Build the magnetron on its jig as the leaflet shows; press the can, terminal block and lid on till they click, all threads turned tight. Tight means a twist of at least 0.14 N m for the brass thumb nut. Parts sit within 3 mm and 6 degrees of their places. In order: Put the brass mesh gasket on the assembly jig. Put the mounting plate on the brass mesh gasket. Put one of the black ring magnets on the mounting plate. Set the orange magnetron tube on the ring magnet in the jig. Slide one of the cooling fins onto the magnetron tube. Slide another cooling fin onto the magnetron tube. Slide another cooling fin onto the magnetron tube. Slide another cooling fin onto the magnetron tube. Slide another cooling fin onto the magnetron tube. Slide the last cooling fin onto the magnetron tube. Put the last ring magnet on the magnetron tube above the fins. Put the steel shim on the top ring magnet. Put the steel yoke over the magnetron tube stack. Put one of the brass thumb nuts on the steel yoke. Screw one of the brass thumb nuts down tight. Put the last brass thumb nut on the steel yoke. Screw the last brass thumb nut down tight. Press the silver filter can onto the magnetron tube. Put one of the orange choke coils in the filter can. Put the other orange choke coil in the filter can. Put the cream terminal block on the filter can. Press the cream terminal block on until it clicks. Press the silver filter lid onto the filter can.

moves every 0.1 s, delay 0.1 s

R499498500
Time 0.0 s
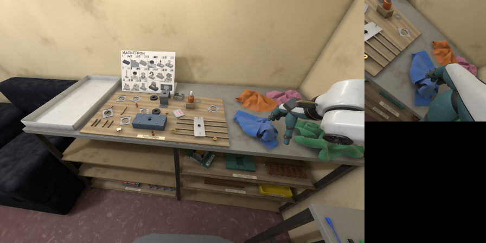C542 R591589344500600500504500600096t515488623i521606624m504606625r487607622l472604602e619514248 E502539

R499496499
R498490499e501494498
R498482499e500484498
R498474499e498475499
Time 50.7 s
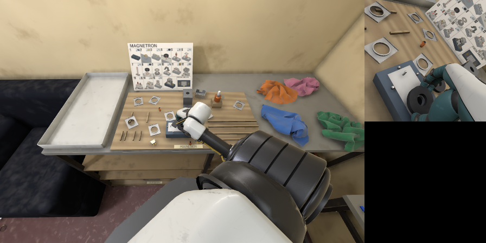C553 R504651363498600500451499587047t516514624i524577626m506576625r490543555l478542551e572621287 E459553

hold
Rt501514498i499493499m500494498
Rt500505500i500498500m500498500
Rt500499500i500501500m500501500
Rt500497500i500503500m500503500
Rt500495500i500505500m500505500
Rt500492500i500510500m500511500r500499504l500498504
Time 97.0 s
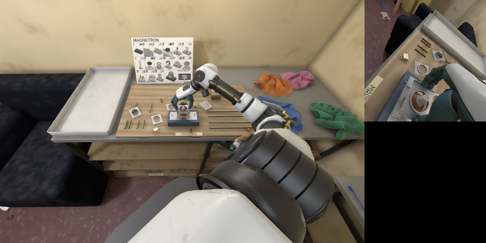C553 R505636381499600498400499499054t514513625i523581626m507583625r490542556l478542551e578594322 E459553

R499499499499501500500
hold
R499499499499500500500
R499500499
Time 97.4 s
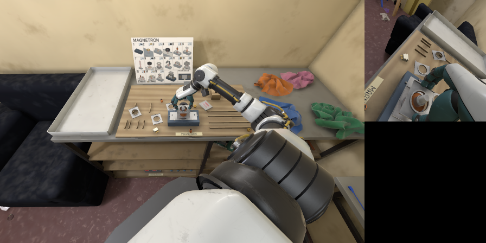C553 R505636381499600497400499500054t514513625i523581626m507583625r490542556l478542551e578594323 E459553

R499502499
R499505499
R500506499
R500509499
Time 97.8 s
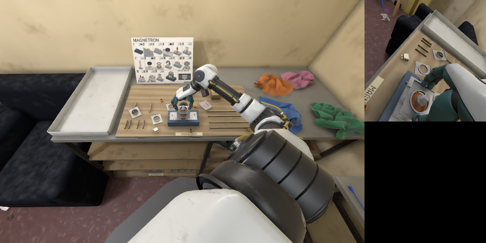C553 R505638381499600496400499500054t514513625i523581626m507583625r490542556l478542551e577596322 E459553

R500512500
R499514499
R499514499
R500510499500500499500
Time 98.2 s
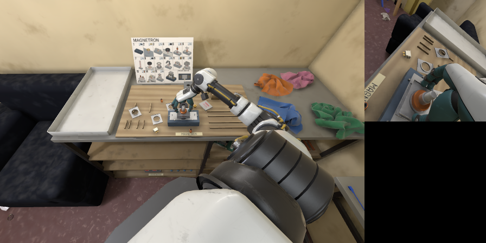C553 R505643381499600496400499500054t514513625i523581626m507584625r490542556l478542551e575599320 E459553

hold
R499499499
hold
hold
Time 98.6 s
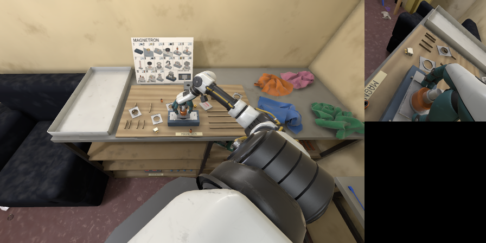C553 R505645381500600496400500500054t514513625i523581626m507584625r490542556l478542551e574601320 E459553

hold
hold
R499499500
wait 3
Rt501512498i500495499m499493499l500500501
R499498499t501505500i500499500m499497500r500498502l501498502
Rt501497500i500504500m500501500r500498507l501497504
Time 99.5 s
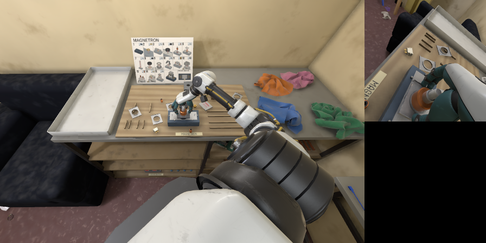C553 R505645382499600496400500500054t514513624i523581625m507584625r490542556l478542551e573601320 E459553

Rt501494500i501506500m500503500r500498509l501498508
Rt500493500i501507500
Ri500503500r500501503l500500504
Rt500498500r500500501
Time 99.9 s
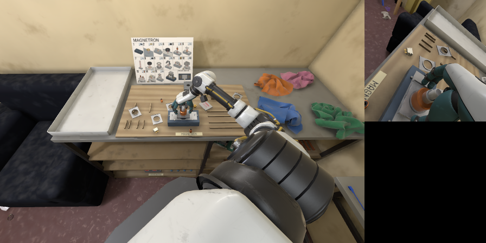C553 R505645381500600496400500500063t515508625i524586626m506586625r490540565l479539559e573601320 E459553

Rr500500501l500500501
hold
R499498499
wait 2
R499495499
R500491499
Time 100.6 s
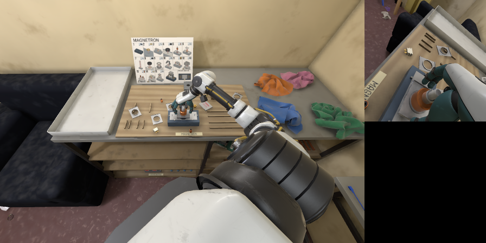C553 R505645381500600496400500500065t515507625i523586626m506586625r490540566l479539560e573601320 E459553

R500483499
R500474499
R499460499
R498450499500502500500
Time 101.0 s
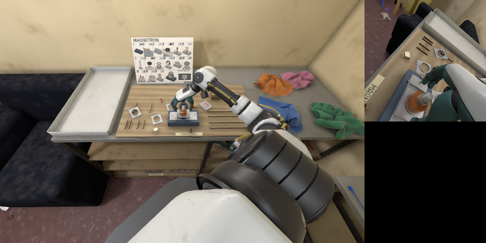C553 R505636381500600496400500500065t515507625i523586626m506586625r490540566l479539560e577595323 E459553

R492449499500506500500
R486459499500512500500
R480482500501517500500
R477504500501520500500
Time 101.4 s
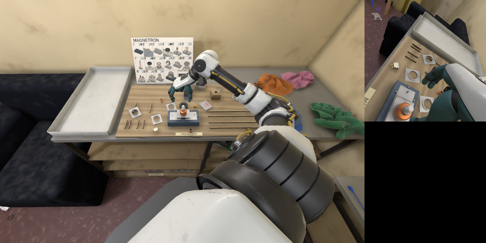C553 R500620382499600497401500515065t515507625i523586626m506586625r490540566l479539560e578589326 E459553

R475518500501521500500
R474521500501521500500
R474521500501521500500
R475522500501521500500
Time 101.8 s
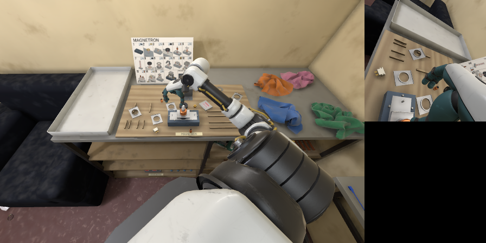C553 R491628382498600498409499542065t515507625i523586626m506586625r490540566l479539560e565607319 E459553

R476522500501521499500
R476522500501521499500
R476521500501521499500
R476522500501521499500
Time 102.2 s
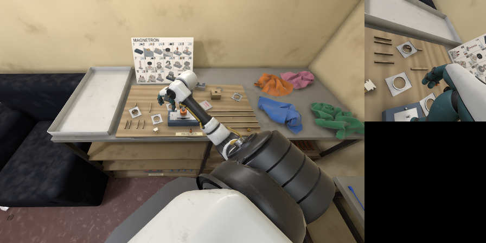C553 R481637383498600499426499567065t515507625i523586626m506586625r490540566l479539560e544621309 E459553

R476522500502521499500
R476522500502521499500
R476521500501521499500
R478520500501519499500
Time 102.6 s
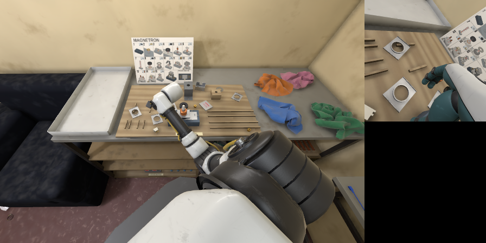C553 R472647383498600500448499585065t515507625i523586626m506586625r490540566l479539560e525626299 E459553

R480517500501517499500
R484515500501514499500
R490514499501509499500
R495513499501505499500
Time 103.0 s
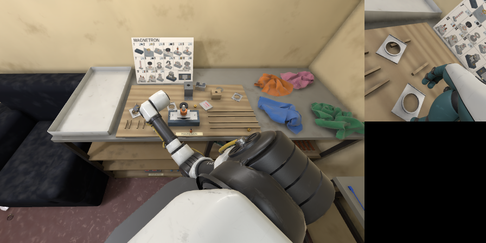C553 R466654384499600501465499594065t515507625i523586626m506586625r490540566l479539560e514626294 E459553

R498509499
hold
hold
hold
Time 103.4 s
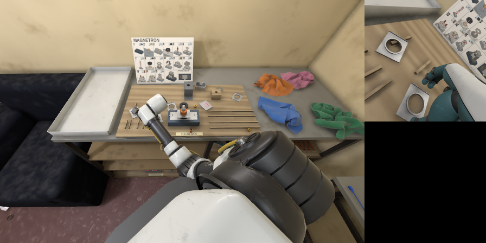C553 R465656384500600501467499594065t515507625i523586626m506586625r490540566l479539560e513626293 E459553

hold
hold
R501498498
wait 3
R500505499500500501500
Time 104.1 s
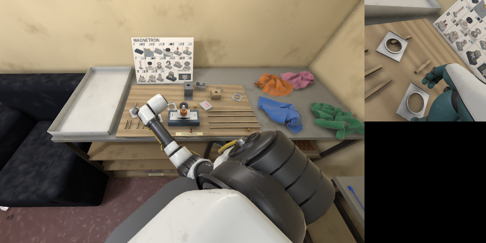C553 R466656383500600501467499594065t515507625i523586626m506586625r490540566l479539560e514626293 E459553

R500511499
R501513498
R500508499
R500504499
